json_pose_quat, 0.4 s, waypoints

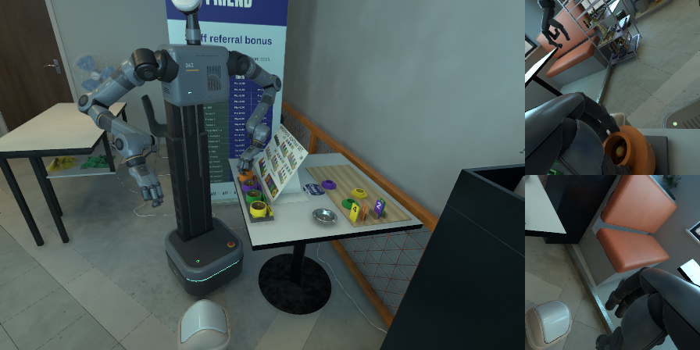R 373 -369 915, 0 -2 -100, 100 9 -1, 34, tips 17 22 123, 26 72 125, 6 72 124, -13 40 67. L 240 155 826, 1 0 -100, -19 98 0, 39, tips 16 -15 123, 26 -72 124, 6 -69 124, -13 -40 62. Base. Camera 1244 -603 1484, -66 58 -48, 64 77 5
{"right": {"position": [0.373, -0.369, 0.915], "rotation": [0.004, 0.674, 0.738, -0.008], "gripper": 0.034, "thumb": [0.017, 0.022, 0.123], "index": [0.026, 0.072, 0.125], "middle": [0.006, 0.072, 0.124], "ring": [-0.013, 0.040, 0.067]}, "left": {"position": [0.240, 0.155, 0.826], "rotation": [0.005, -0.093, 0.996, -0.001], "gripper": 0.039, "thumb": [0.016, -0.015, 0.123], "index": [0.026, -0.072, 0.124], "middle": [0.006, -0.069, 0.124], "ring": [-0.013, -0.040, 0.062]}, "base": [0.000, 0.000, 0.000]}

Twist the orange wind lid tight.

{"right": {"position": [0.374, -0.368, 0.914], "rotation": [0.003, 0.674, 0.738, -0.009], "gripper": 0.035, "thumb": [0.017, 0.021, 0.123], "index": [0.026, 0.073, 0.125]}, "left": {"position": [0.240, 0.155, 0.820], "rotation": [0.000, 0.314, 0.949, -0.004], "gripper": 0.025, "thumb": [0.020, -0.047, 0.115], "index": [0.025, -0.057, 0.121], "middle": [0.006, -0.057, 0.120], "ring": [-0.013, -0.040, 0.059]}}
